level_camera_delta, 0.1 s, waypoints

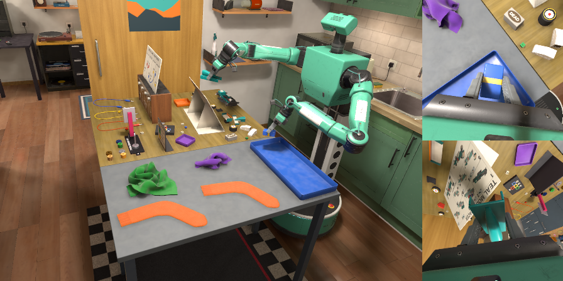R 35 579 1699, -46 85 25, -47 0 -88, 49. L 385 809 1507, -47 88 6, 35 13 93, 40. Base. Camera 954, 3 51 86, 100 -6 0

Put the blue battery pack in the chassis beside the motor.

R500500499500501501490 L501499498500500500494 B500481498
